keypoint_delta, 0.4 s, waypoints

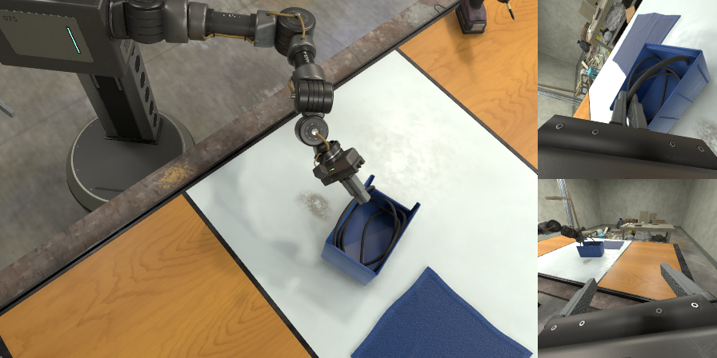R -585 948 577, 82 17 -55, -51 -21 -83, 110. L 269 1088 484, 64 47 -61, -56 83 6, 6. Camera 1312, 3 90 44, 100 -4 0

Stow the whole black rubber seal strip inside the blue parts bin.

R500500500 L496490462467511485459522477
